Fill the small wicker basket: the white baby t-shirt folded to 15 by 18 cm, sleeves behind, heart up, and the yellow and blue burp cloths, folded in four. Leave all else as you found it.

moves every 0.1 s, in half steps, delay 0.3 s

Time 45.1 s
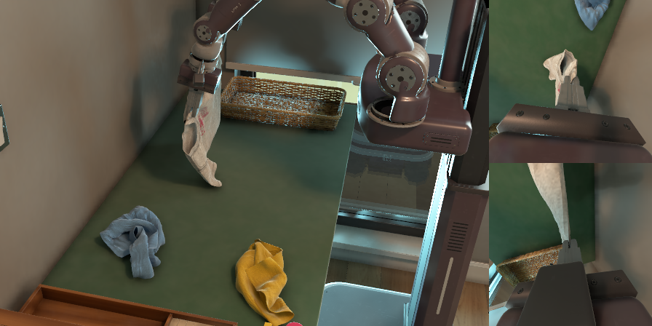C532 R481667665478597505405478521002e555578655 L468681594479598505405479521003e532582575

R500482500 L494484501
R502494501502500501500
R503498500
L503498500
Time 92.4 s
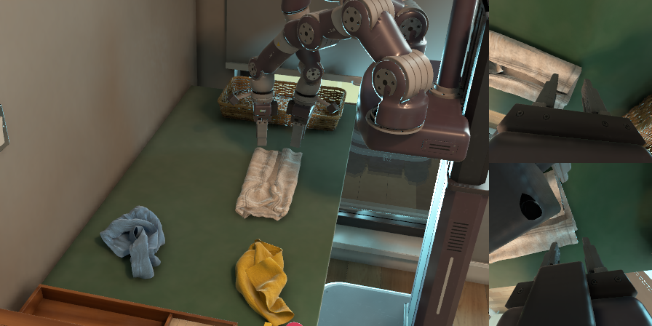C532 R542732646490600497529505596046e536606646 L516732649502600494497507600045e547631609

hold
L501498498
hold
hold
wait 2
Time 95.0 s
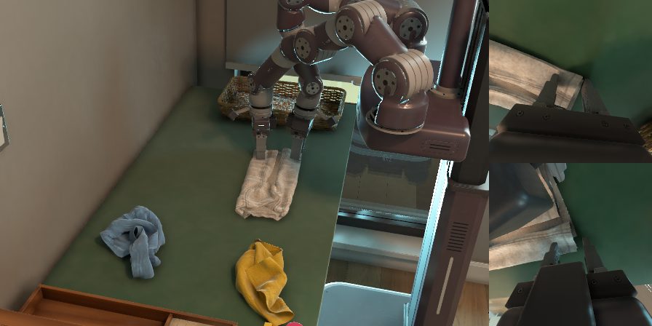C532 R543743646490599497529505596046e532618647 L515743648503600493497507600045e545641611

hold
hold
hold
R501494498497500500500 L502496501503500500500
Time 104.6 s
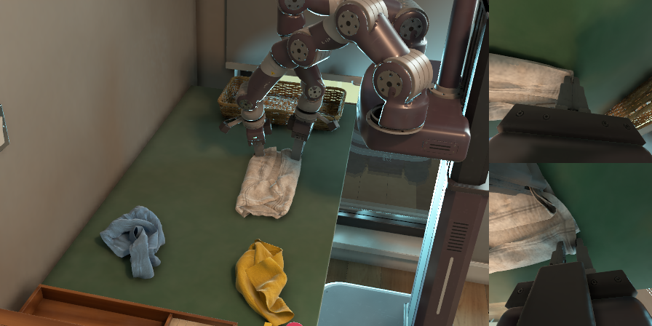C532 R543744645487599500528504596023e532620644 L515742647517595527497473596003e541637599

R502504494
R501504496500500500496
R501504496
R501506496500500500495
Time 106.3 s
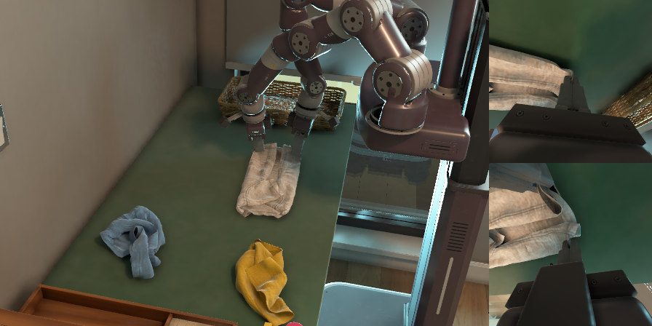C532 R542738640486599497527507596003e534613640 L514736644516595525495475597003e541631597

R495460466498498503500 L496464468
R496462465498498503500 L496464465496496499500
R497466463498496503500 L495466462496496499500
R495468462496496502500 L495468462496494499500
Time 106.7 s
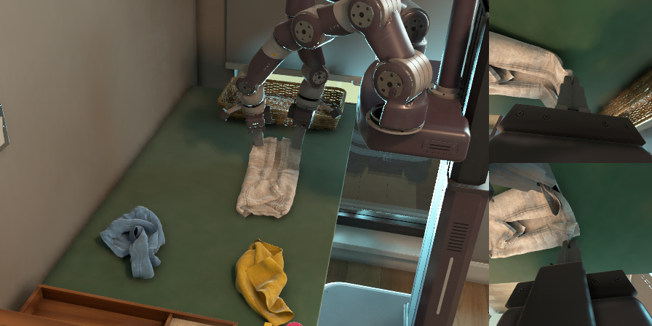C532 R541729635485599494526509596003e539603635 L513728638515597521492480598003e542623595

R494468461496498502500 L495468462496494499500
R495468459 L495470462496496499500
R495468459499500502500 L494470461497496498500
R495472459498500503500 L494472461497496498500
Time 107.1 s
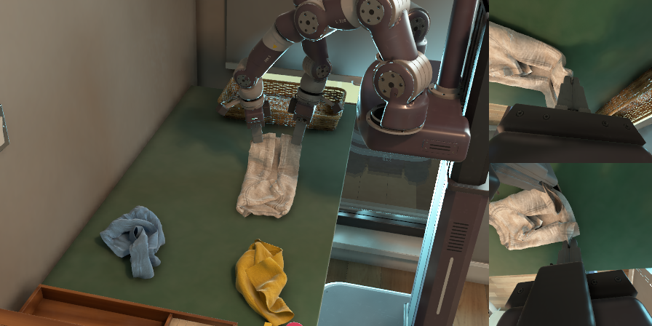C532 R539722627482598492523512597003e545595630 L512720631515597519489483598003e543616590

R495478456 L495478456497496498500
R493484455 L495484456497496498500
R492494453499500502500 L494496454496496499500
R494504454497500500500 L492506453494494498500
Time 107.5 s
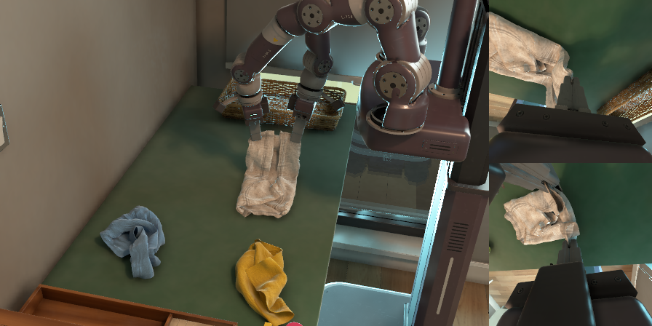C532 R538715618481598491523513596003e551589624 L510714622516597517486485598003e544611585

R494514454497500500500 L494514454
R493518455 L495520456497496498500
R495522456497500500500 L495522459497494498500
R495522456 L493522458
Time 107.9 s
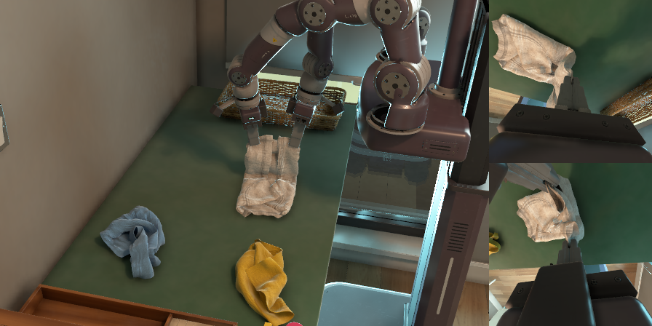C532 R536714608480598491523514596003e555588618 L509713612517597515482488598003e543609580

R495524459496500502500 L495524459497496500500
R497526460 L497526460497496500500
R495528462 L495528462497496500500
R495530462497498500500 L494530464500496500500
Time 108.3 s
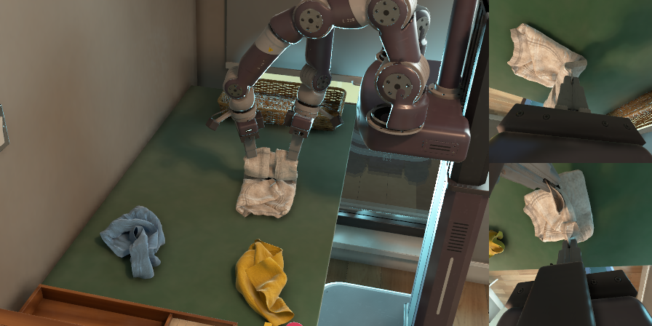C532 R534719599480597490523515596003e555594611 L507718603518597514479490597003e540611577

R496532465 L496532468500496500500
R496534468 L498534469497496500500
R497534470 L497536470497496500500
R497536473 L497536473499496502500
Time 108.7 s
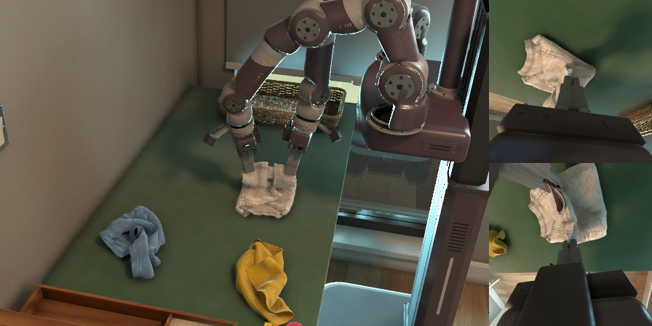C532 R533725590480597488523517596003e555600605 L505724594518597514476490597003e537615573

R498530479 L498530479499496502500
R499520487 L499522487
R502510494 L501510496
R501502498
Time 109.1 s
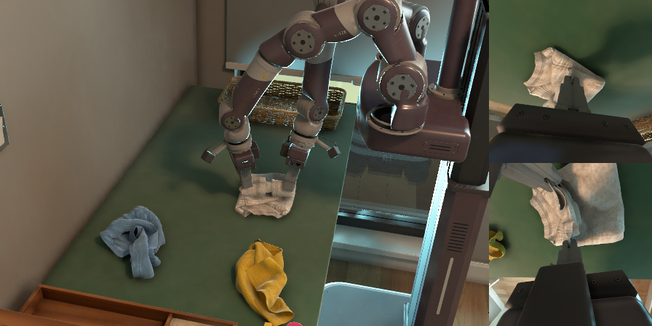C532 R532733584480597488522517596003e554609600 L504733588518597514473491596003e534621570

R502498501
hold
hold
hold
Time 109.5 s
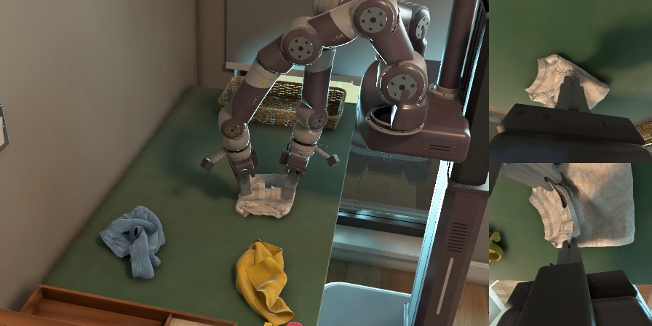C532 R532737582480597487522517596003e554612598 L504736586517598514472491596003e533623569

R497500500500500500510 L498502499500498500510
R494502498499500502515 L494502498500498500514
R494502498 L494500498
R497498498 L497498498
L500498500
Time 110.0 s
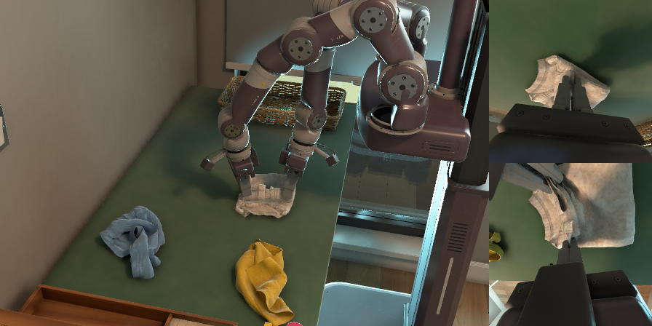C532 R531737581480597487522517596003e554612598 L503736586517598514472491596017e533623569

R503498500500500500500
hold
hold
hold
hold
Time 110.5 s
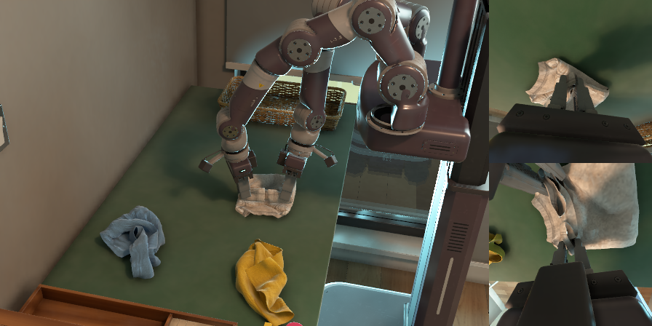C532 R530737581479597487522517596018e553613598 L502736585517598514472491595017e532624569

R502498501
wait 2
R505482496497500500500 L498484499
R506466492494498501500 L496468495
R509456491493498500500 L492454487497498500500
R507454493493496500506 L489448482497492500504
R503458500 L485448479493482503500
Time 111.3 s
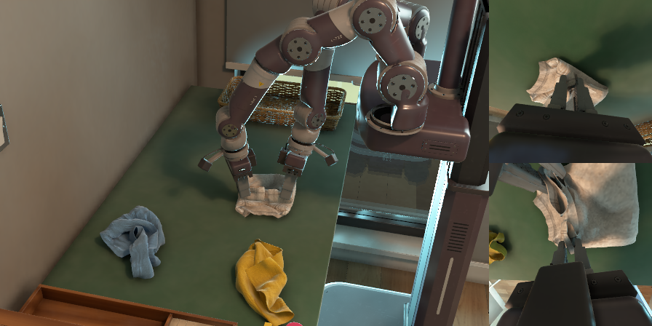C532 R530735580479597486522519596018e554612598 L502734585517598514472491595017e533623569

R499468509499498502509 L484456478489474505500
R497474515500498503500 L482462477486468505500
R496478519500498503505 L482464474486468505505
R494482522500498503500e492482511 L482466474486468505500
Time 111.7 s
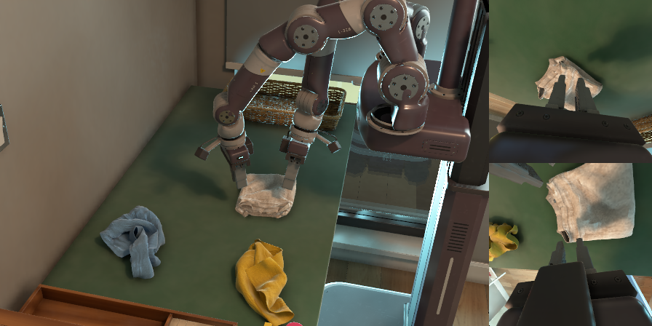C532 R531726579479596482520522595029e556603601 L499724581514598512463494593021e535616566

R494486525502498501505 L484468474486468505503
R493488527502498501500 L486470475488468506500
R496492529500500503505 L490472473488468506500
R494494528502498504500 L493470475490468503500
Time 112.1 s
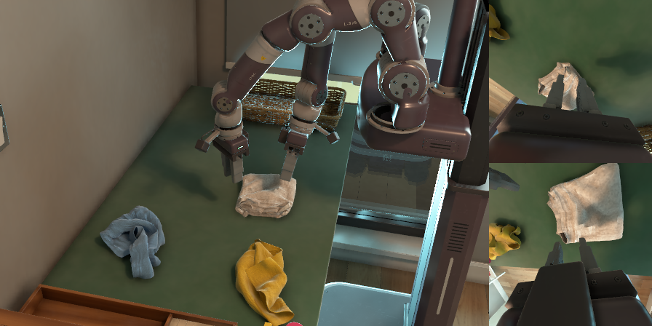C532 R529721583478596482518523596039e556599604 L495716575508599505442501581029e536609565

R496498529503498502505 L496472475496468502504
R495500531503500502500 L495474476498466503500
R494500532503500502504 L495476476499466502500
R494498535503500502500 L495474476499466502500
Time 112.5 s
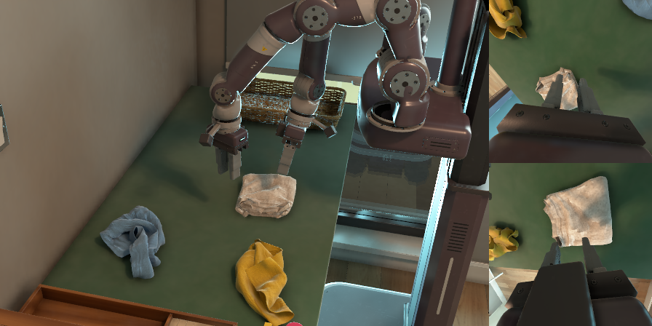C532 R528720589477596482516522596049e554597607 L492711569505600500424504564033e538605564

R495498538503498502505 L495474476499466502503
R495500541503498502500 L496476478499466502500
R494502542503500502505 L496478478499464504500
R495502544503500502500 L495480476499466504500
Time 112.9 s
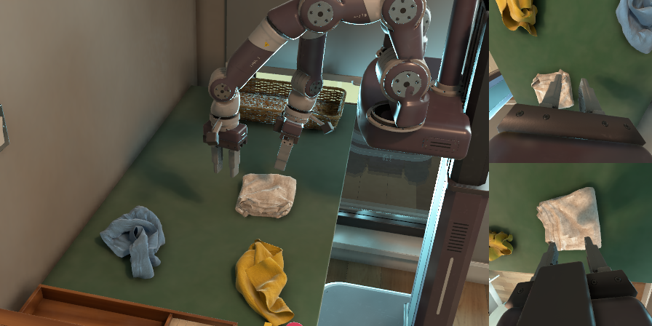C532 R526721595476596484516520597053e551597611 L491706564503600500411503546033e539601561

R495502544503498502500 L496480475499468502503
R496502536503498502500 L499484482499472502500
R497502528 L499488487499480502500
R501500516 L499494494500490500500
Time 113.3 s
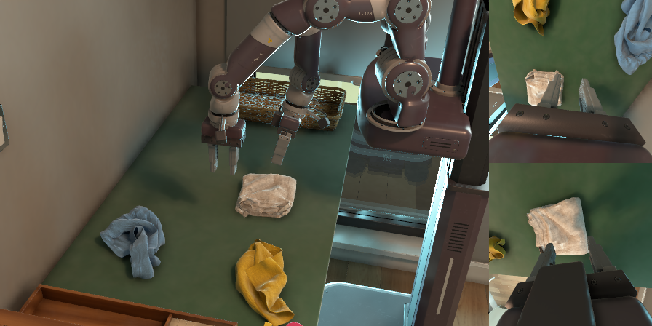C532 R525721605474596486514518597063e548597616 L489701558500600501402500518039e541598558

R503500507502502501503 L501496498
hold
hold
hold
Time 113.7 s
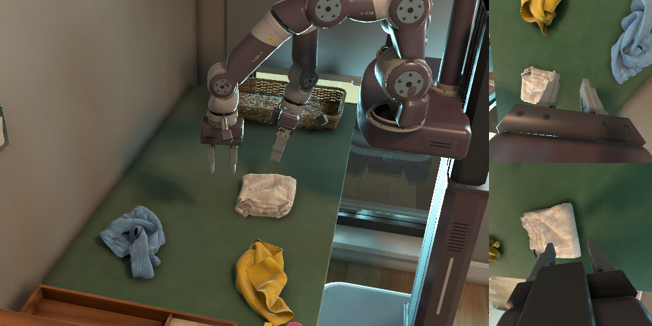C532 R524722610474596487514517598063e546597620 L488700556500600501400500506039e542597556

R502498501
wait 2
R500506500500498500497 Le493492500
R498516496501498498494
R496524495501498498500
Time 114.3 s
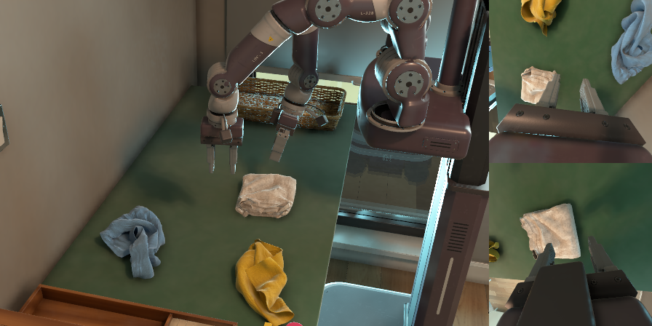C532 R524722610473596488514516598066e546597620 L488700556500600500400500506039e541597556

R496530495500496500490
R495532496500496500500
R495532496
R497532498500498500500
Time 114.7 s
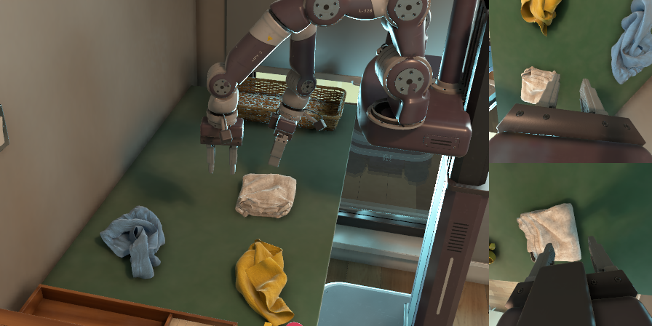C532 R523725609474596488513516598066e544600618 L488700556500600500400500506039e541596556

R498532499
R498532499502498501500
R498532499502498501497
R500526500500500500500
